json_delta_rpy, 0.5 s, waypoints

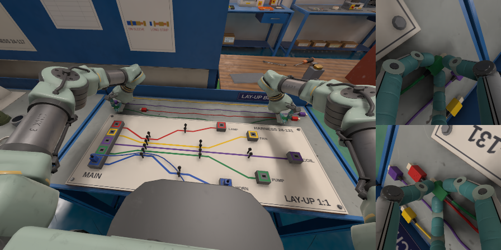R 638 -414 839, -1 -61 -79, 2 79 -61, 17, tips 0 -15 146, 15 7 146, -16 7 145. L 634 440 839, -2 62 -78, -3 78 62, 16, tips 0 15 146, 16 -6 146, -15 -6 146. Base. Camera 105 8 1340, 66 7 -75, 10 -99 0

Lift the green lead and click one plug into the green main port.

{"right": {"position": {"x": 0.9, "y": 2.9, "z": -4.2}, "rotation": {"roll": -13.4, "pitch": 0.6, "yaw": 1.4}, "grip": 0.09, "thumb": {"thumb_x": 0.0, "thumb_y": 1.7, "thumb_z": 0.0}, "index": {"index_x": -2.9, "index_y": -0.1, "index_z": -1.0}, "middle": {"middle_x": 2.3, "middle_y": 0.0, "middle_z": -0.9}}, "left": {"position": {"x": 0.5, "y": -3.0, "z": -3.9}, "rotation": {"roll": 13.1, "pitch": 0.7, "yaw": -1.5}, "grip": 0.00, "thumb": {"thumb_x": 0.0, "thumb_y": -0.7, "thumb_z": -0.5}, "index": {"index_x": -4.4, "index_y": -0.4, "index_z": -1.1}, "middle": {"middle_x": 3.4, "middle_y": -0.2, "middle_z": -0.9}}, "base": {"forward": 0.0, "left": -0.1, "turn_left": 0.0}}
